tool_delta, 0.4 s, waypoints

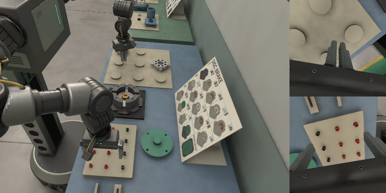R -105 654 366, 0 100 0, -100 0 4, 110. L -80 660 976, 0 100 0, -89 0 -46, 7. Base. Camera 769, 4 70 71, 100 -6 0

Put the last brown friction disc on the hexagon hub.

R500500500 L356444499500499494502
